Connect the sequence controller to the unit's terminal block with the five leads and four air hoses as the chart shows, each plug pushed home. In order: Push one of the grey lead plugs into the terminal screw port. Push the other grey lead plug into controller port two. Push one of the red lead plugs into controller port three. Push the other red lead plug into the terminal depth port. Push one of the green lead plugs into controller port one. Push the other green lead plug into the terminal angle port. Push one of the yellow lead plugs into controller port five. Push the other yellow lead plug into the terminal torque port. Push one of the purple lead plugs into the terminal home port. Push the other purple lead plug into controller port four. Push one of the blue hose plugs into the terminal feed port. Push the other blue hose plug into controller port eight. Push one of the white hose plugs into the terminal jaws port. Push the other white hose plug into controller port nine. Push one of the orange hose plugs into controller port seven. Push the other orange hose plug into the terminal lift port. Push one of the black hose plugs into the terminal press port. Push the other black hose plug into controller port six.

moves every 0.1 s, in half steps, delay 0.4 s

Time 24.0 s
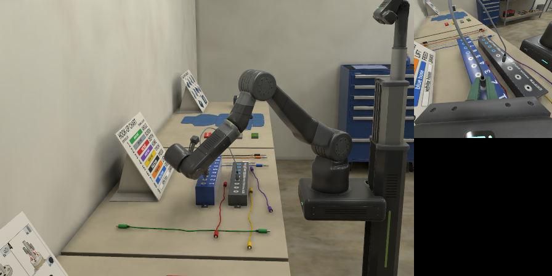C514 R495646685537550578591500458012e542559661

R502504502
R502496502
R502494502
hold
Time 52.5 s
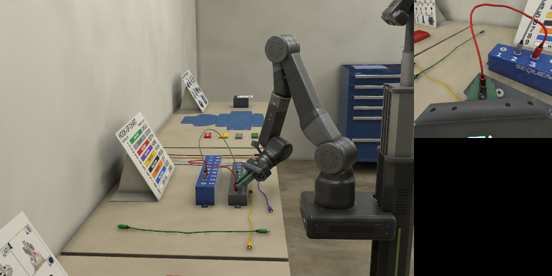C514 R523656671425550457451500587012e569532699

hold
hold
hold
hold
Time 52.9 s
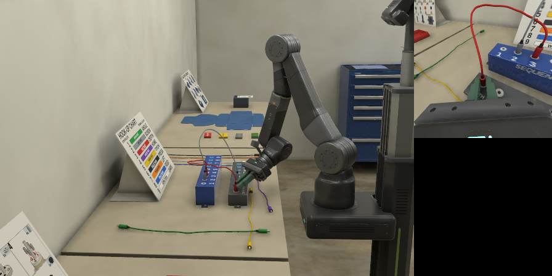C514 R523656671425550457451500587012e569531698

R508494503
R525480512
R538462519
R542444521
R539432511508494503500
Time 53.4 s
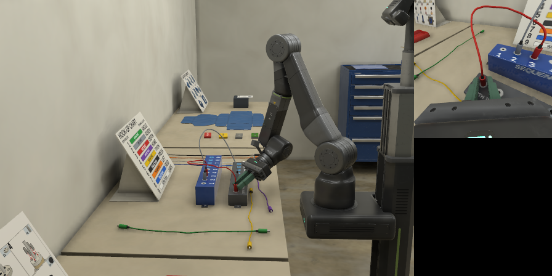C514 R523655671425550457451500587019e569531698

R538428495525484506500
R528436472543468507508
R514452447557454507500
R499468438565444509500
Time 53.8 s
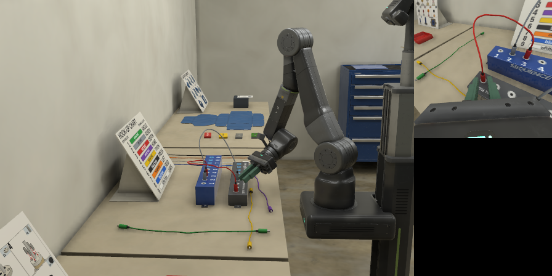C514 R530648675425550457451500587019e582524692

R487476443565442509500
R474478454563442507500
R461480459561442507500
R447482460563440509500
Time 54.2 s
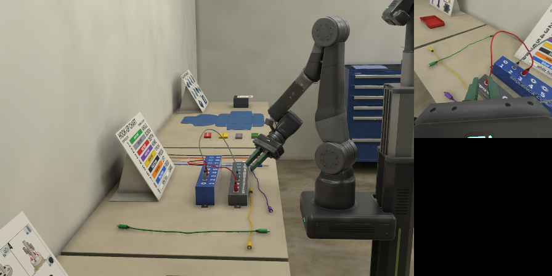C514 R536635670432559457434475571019e608516667

R435486461565438511500
R419492461565438511500
R404500458567438511500
R394508455565442511500
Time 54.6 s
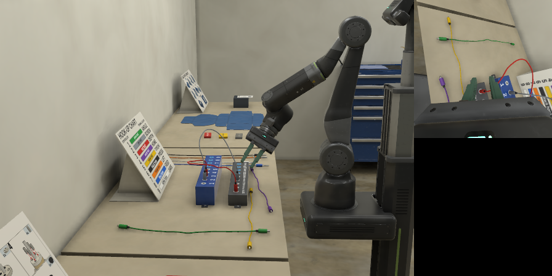C514 R531630659446575462416449518027e622516662

R390516453561448513500
R386524453555456514500
R386530455551464514500
R386536457545470514500
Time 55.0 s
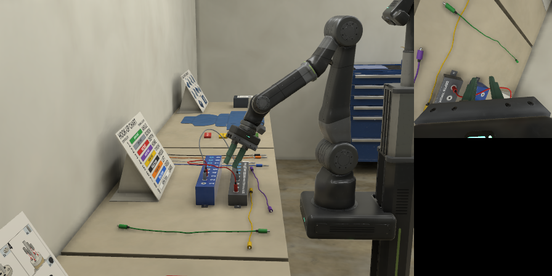C514 R517628652454585476424448463027e610516663

R388540457537474515500
R388542459532478517500
R389544463528482520500
R389548463522484520500
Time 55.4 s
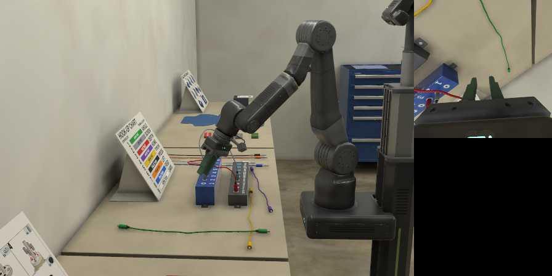C514 R490633640450587499452472417027e586520652

R387550465516484521500
R389552467512484521500
R395554468510484521500
R414552477507486517500
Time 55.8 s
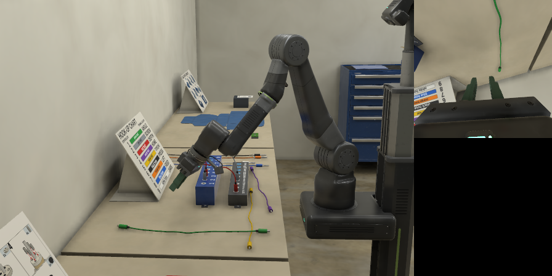C514 R466641629440579511470490405027e562531641

R439546489507490509500
R464532501506494505500
R485514507
hold
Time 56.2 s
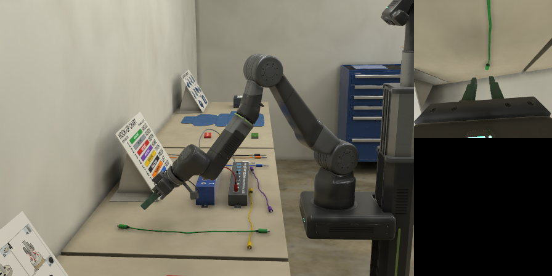C514 R443653620428568510483497402027e542546637

hold
hold
hold
hold
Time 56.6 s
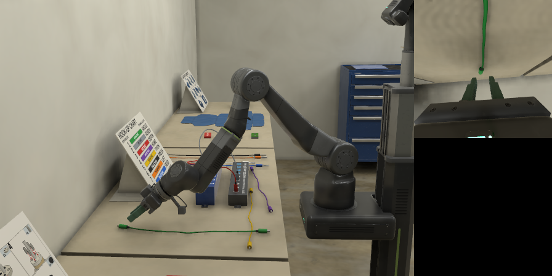C514 R434660617424564509488500401027e534555637

R502498504
hold
R502496504
hold
hold
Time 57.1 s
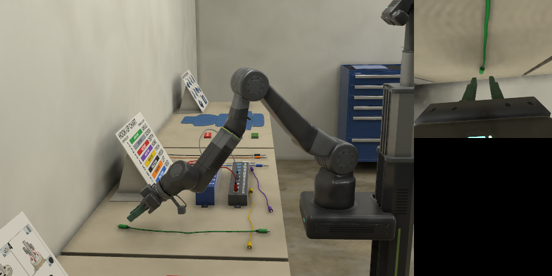C514 R434660618424564509488500401027e534555637

R486508503500510500500
R474520506500520500500
R468528507500526500500
R473526508500526500500
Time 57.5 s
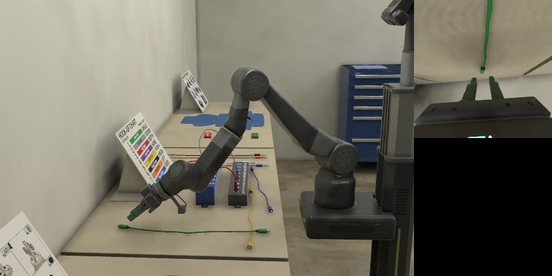C514 R434660618424564509488500401027e534554637

R482526503500516500500
R492524503
R496514504
hold
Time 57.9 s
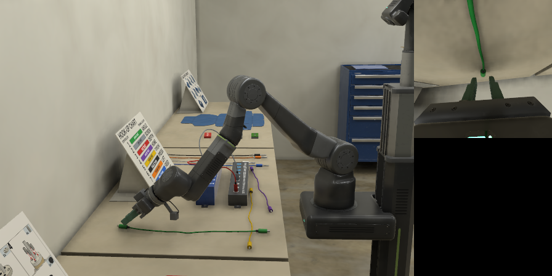C514 R428664619426565520474500403027e530560632

hold
R502498502500502500472
hold
hold
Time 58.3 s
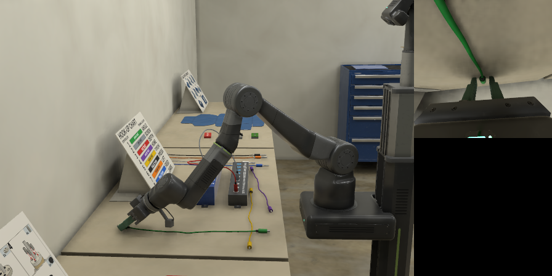C514 R426669620427565523470500405027e527566630

hold
hold
hold
hold
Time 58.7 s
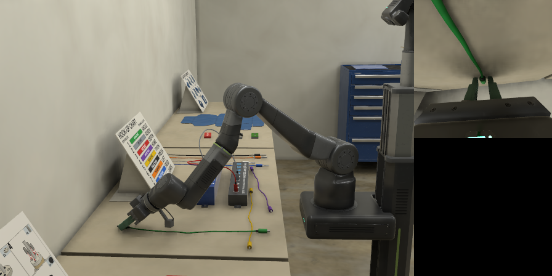C514 R426669620428565524469500405013e527566629

hold
R502476502
R504454506498502498500
R516446527491510489500
R530454548486520479500
R543464565484530473500
R556472574481538465500
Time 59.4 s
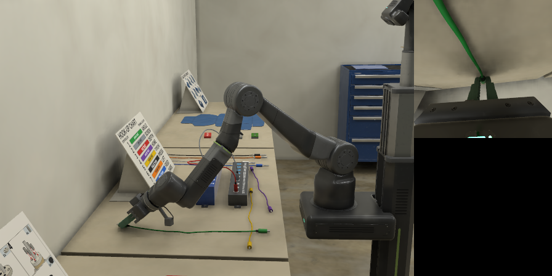C514 R426666620428565524469500405012e528565629

R567474587478542456500
R578474594474542448500
R584474597471532444500
R588472595471520440500
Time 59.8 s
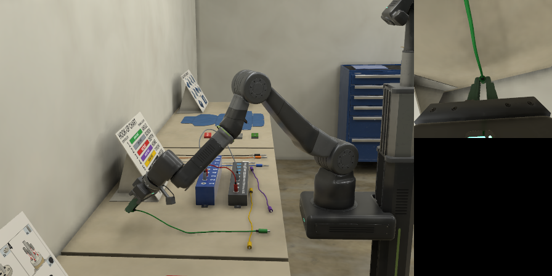C514 R431658628439575526457497410012e534556632

R594472593467506437500
R599472586461492435500
R605472580452480434500
R609470575446472434500
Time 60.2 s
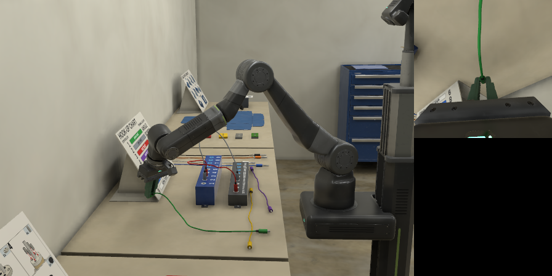C514 R448652650481596520432502427012e538549641

R602472572447470438500
R593476563451472446500
R577492532467482465500
R560506503485494483500
